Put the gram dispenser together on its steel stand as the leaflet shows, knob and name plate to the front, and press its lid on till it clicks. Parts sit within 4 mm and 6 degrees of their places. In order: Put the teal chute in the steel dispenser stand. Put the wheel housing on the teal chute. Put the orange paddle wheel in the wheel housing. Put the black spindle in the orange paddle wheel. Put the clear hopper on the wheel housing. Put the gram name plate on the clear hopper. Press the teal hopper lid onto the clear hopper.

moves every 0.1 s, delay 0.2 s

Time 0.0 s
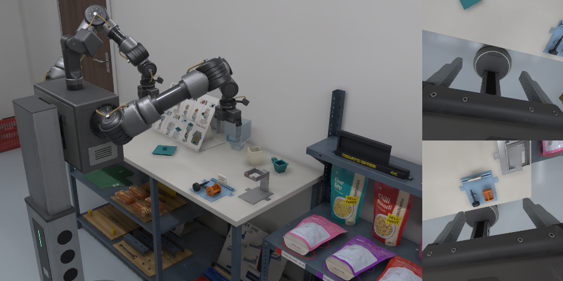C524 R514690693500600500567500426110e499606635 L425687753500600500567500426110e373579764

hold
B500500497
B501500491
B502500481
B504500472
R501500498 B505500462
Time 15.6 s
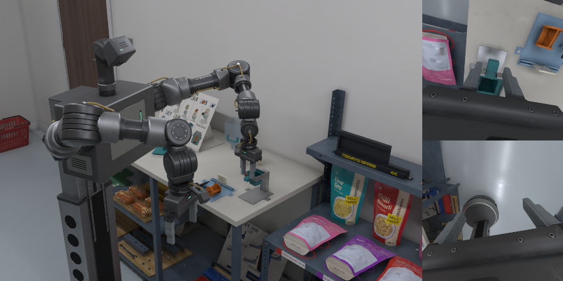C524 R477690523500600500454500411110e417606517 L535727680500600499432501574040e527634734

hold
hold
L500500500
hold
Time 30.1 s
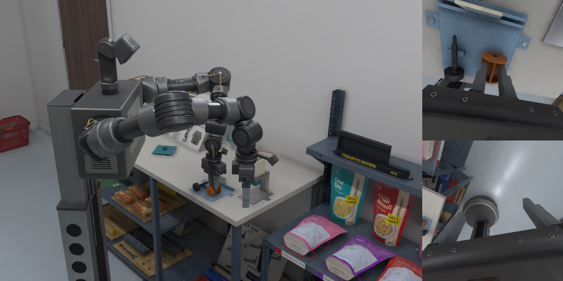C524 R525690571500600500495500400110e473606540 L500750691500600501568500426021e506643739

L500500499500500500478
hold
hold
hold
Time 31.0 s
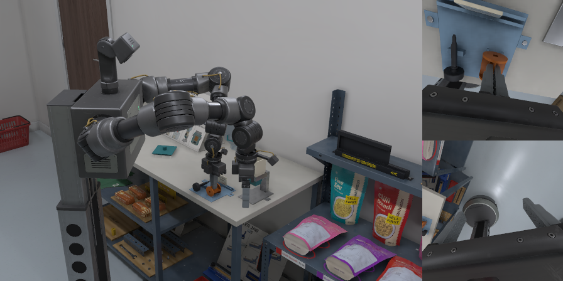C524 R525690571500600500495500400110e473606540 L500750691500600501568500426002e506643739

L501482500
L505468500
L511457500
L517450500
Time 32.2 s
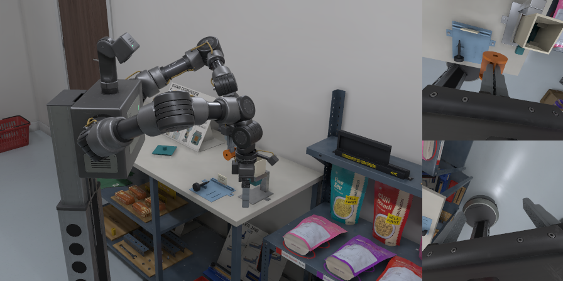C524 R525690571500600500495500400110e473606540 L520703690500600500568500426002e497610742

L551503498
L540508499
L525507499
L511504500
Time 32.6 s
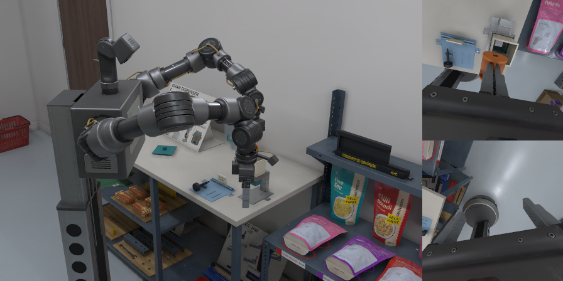C524 R525690570500600500495500400110e473606540 L540700688499600500568501426002e498610732

hold
hold
hold
hold
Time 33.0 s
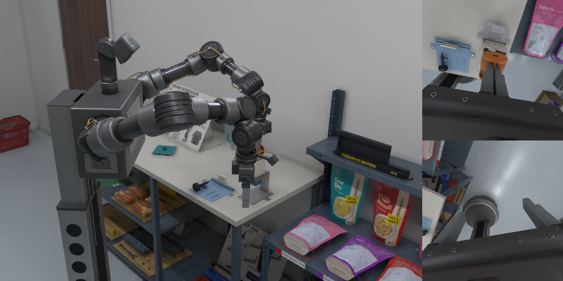C524 R525690571500600500495500400110e473606540 L545701688500600500568500426002e500613728

L500504500
L500508500
L500514500
L500519499
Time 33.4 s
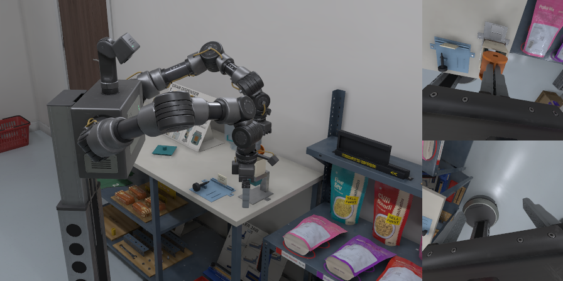C524 R525690571500600500495500400110e473606540 L545702688500600500568500426002e500613728

L500522499
L499523500
L499523501
L500522500
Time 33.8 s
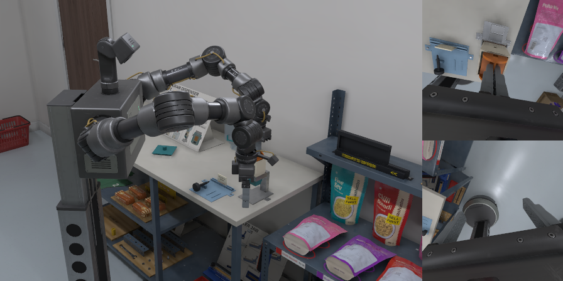C524 R525690571500600500495500400110e473606540 L545710688500600500568500426002e502617728

L500517500
L500511500
L500505500
hold
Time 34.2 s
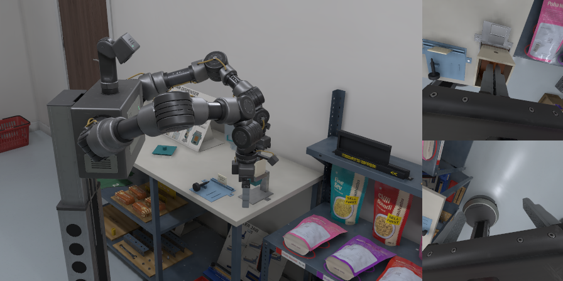C524 R525690571500600500495500400110e473606540 L545719688500600500568500426002e504623728

hold
L500500500500500500513
hold
hold
hold
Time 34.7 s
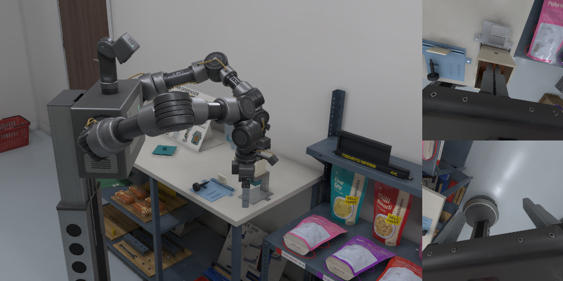C524 R525690571500600500495500400110e473606540 L545719688500600500568500426002e504624728

L500497500
L500490500
L499479500
L497467500
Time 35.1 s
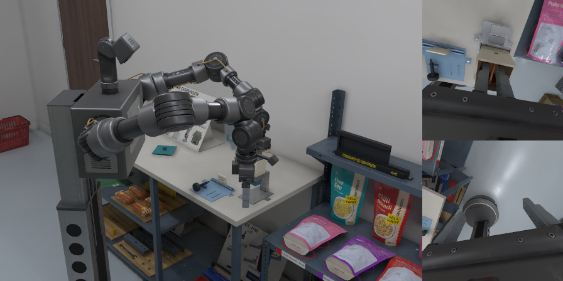C524 R525690571500600500495500400110e473606540 L545719688500600500568500426015e504624728

L487466502500500501540
L474475504500500500540
L460487507500500500540
L452497508500500500534
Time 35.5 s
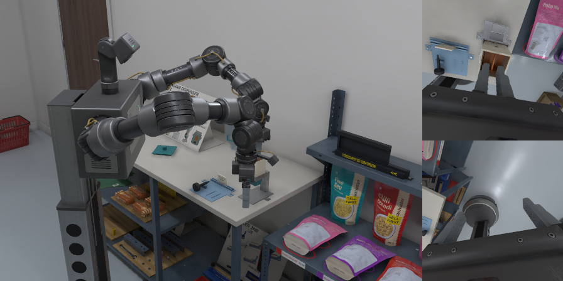C524 R525690570500600500495500400110e473606540 L543708688500600500567500426015e501616729

L449507508
L449516507
L452525507e499509519
L457532506
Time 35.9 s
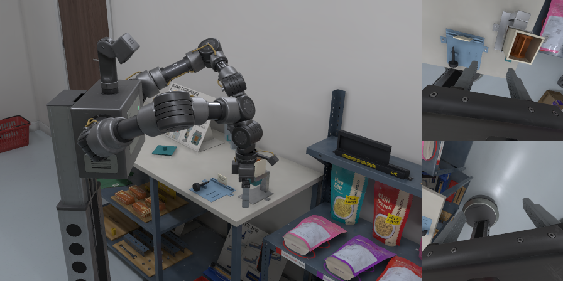C524 R525690571500600500495500400110e473606540 L525706691501600500567500426056e497612741

L460536506500499501500
L461537506
L461537506
L461537506
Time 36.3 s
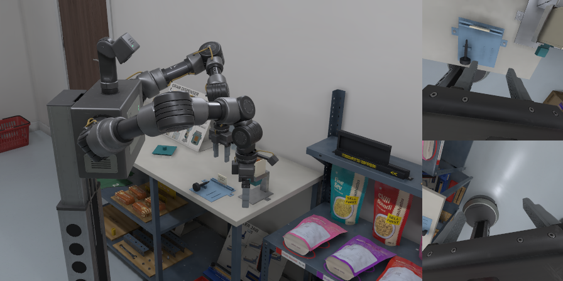C524 R525690571500600500495500400110e473606540 L504720695500600500568500427056e499621747

L461537506e510529495
L463535505e510530493
L470527504e507527491
L479519503e505519494
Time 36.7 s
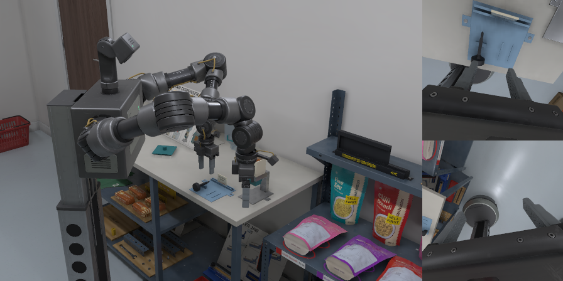C524 R525690571500600500495500400110e473606540 L490734697500600500568500427056e502630746

L489510502
L495504501
hold
L500500500
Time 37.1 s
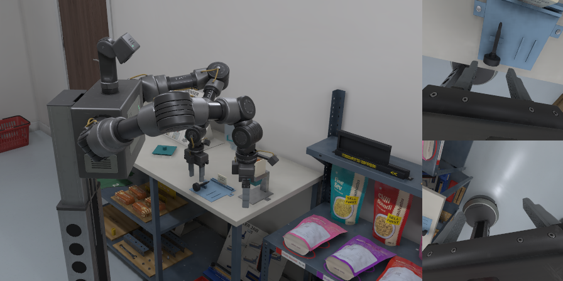C524 R525690571500600500495500400110e473606540 L481742698500600500568500427056e504639743

hold
hold
L500503500
L500508500
L500515501
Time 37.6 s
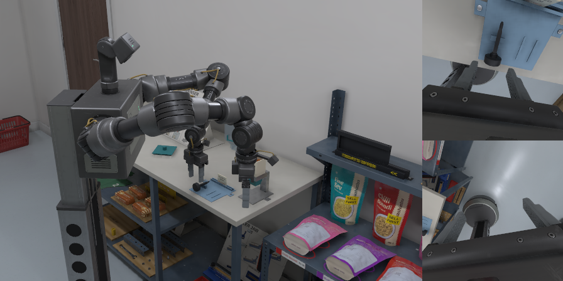C524 R525690571500600500495500400110e473606540 L480743698500600500568500427056e505639743

L500520501
L500523501499500500500
Re500500500 L501523500e499527506
L501517500e498523507
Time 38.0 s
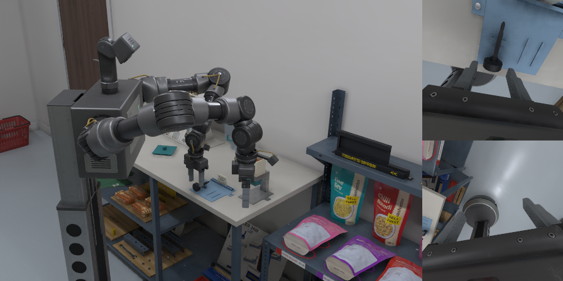C524 R525690571500600500495500400110e473606540 L480749699500600500568500427056e505645743

L500511500e498518506
L500505500e498510502
L499502500
hold
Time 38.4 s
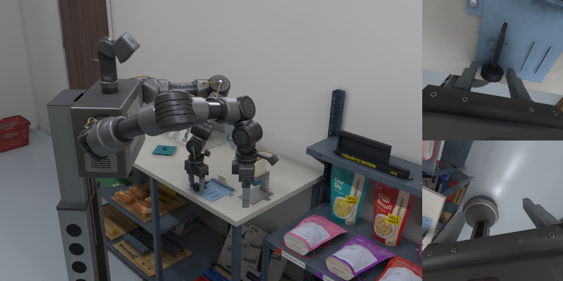C524 R525690571500600500495500400110e473606540 L481756699500600500568500427056e504654746

hold
L500500500500500500460
L500500500500500500460
L500500500500500500460
L500500500500500500462
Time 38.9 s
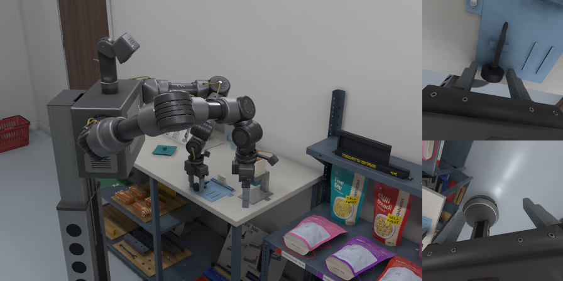C524 R525690571500600500495500400110e473606540 L481756699500600499568500427052e504655746

hold
hold
L500492500
L502483498
L510473492
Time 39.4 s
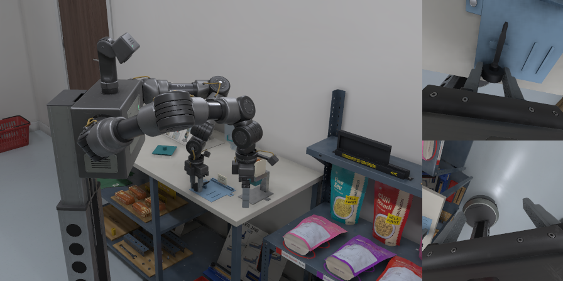C524 R525690571500600500495500400110e473606540 L481756699500600500568500427037e504655746

L520467486
L530465479
L536467474
L539468472500501500500
